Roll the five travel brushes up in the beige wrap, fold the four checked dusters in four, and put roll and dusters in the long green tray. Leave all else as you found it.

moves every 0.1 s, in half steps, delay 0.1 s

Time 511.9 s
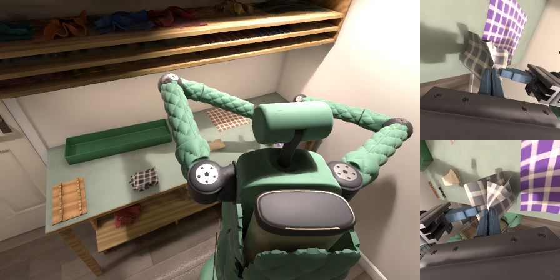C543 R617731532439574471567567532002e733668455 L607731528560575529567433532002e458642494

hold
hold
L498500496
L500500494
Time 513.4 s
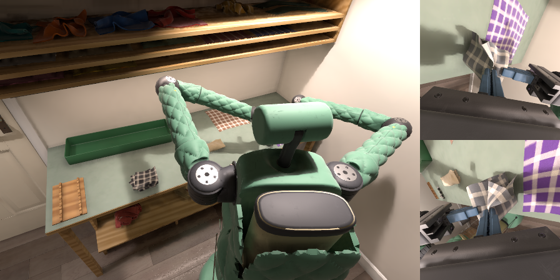C543 R614732531440575472568566532002e733668455 L605732526561574529567432532002e454645494

R467510483502500494500 L467514483503500497500
R467510483504500495500e480498523 L467516483503500497500
R469510481504500493500 L467518483501502496500
R466508481505500491500 L466522481501500496500
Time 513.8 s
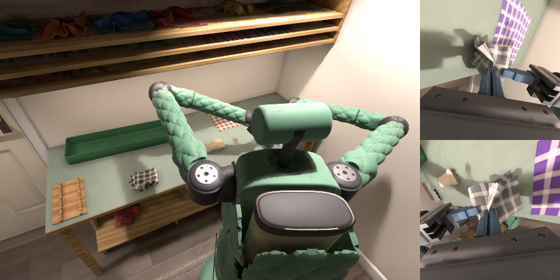C543 R607735527443578473570563533002e730667458 L597736523563571530564430531002e446651491

R465510483505500491500 L466524481503500497500
R466512484504500493500 L467524480503500497500
R467512483504500493500e472496529 L467524483501500496500
R467512483504500493500 L469524484501500496500
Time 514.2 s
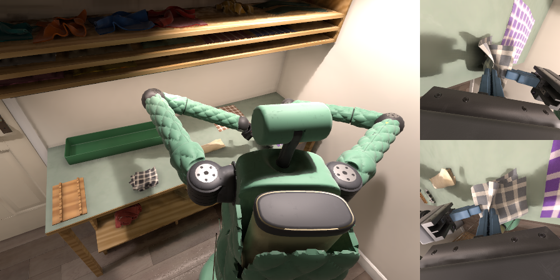C543 R599738524448582475574557535002e727666462 L590742519565569531563428530002e438659487

R469512484504500493500 L469528484503500497500
R472512484504500493500 L470526482504500495500
R472512484504500493500 L473528482502500494500
R473512485504500493500 L472526487502500494500
